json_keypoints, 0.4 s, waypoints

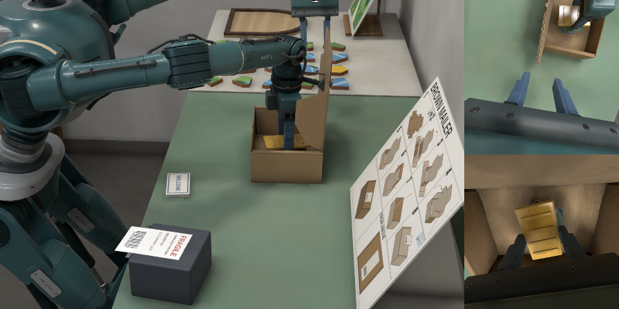R 534 23 51, 0 0 -100, 22 -97 0, 57. L 596 223 194, 6 -34 -94, -100 -2 -5, 40. Base. Camera 564 -1488 814, -9 88 -47, 100 9 -1
{"right": {"points": [534.0, 23.1, 170.6, 525.7, 60.8, 50.6, 543.0, -14.6, 50.6]}, "left": {"points": [589.0, 264.4, 306.7, 565.7, 222.5, 192.7, 625.8, 223.8, 195.8]}, "base": [0.0, 0.0, 0.000]}

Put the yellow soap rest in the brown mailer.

{"right": {"points": [534.6, 21.5, 154.9, 524.8, 66.0, 34.9, 545.1, -23.0, 35.0]}, "left": {"points": [588.8, 264.3, 306.8, 565.5, 222.4, 192.8, 625.6, 223.7, 195.9]}}
